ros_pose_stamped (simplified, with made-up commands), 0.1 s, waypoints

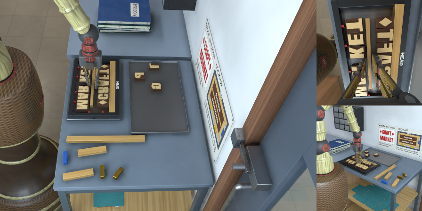R 433 34 43, 0 0 -100, 100 2 0, 20. Base. Camera 573 -1047 1197, 10 63 -77, 99 -5 9
pose: {position: {x: 0.4333, y: 0.0338, z: 0.0433}, orientation: {x: -0.701, y: -0.713, z: -0.001, w: 0.001}}
gripper: {position: 0.0202}
base: {forward: 0.0000, left: 0.0000, turn_left: 0.000}

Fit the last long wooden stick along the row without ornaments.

pose: {position: {x: 0.4352, y: 0.0270, z: 0.0679}, orientation: {x: -0.697, y: -0.717, z: -0.001, w: -0.002}}
base: {forward: 0.0002, left: 0.0003, turn_left: 0.000}
